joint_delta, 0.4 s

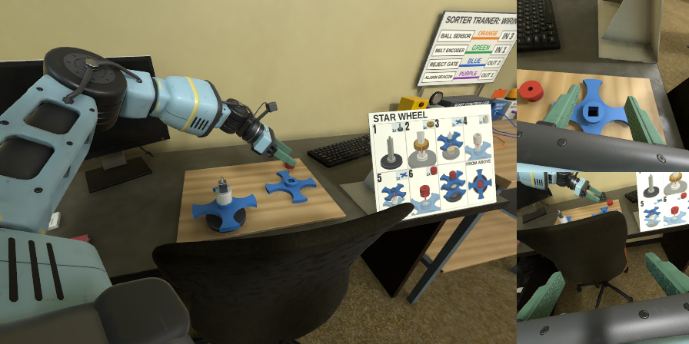R joints 88 40 -8 143 -91 86 19, 405 -133 276, 43 79 -44, 88 -47 1, 110. L joints -16 130 25 75 2 36 -79, 696 393 129, 59 -54 -60, -68 -74 -1, 62. Torso joints 256. Base. Head 44 32. Camera 223 63 429, 61 59 -53, 70 -71 0

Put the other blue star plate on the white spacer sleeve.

R499500501500500499499500 L400504556439512538430500 B500500500
